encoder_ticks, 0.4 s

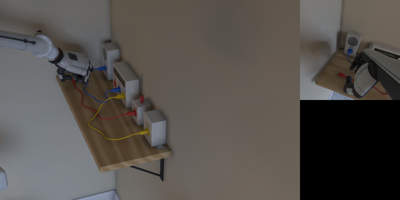R joints -1 -8 123 -3 25 22, 610 63 29, 16 34 -93, 92 -38 2, 12, tips 24 43 155, 25 90 157, 9 61 105, -14 57 94, -30 55 84. Torso joints 308. Base. Camera -364 -1525 1050, 56 64 -52, 76 -65 1
2033,1960,3451,2019,2328,2295,12,24,43,155,25,90,157,9,61,105,-14,57,94,-30,55,84,308,0,0,2048

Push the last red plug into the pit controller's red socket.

1992,1995,3451,1943,2287,2419,12,25,43,155,25,90,156,9,62,105,-14,57,93,-30,55,84,308,0,0,2048
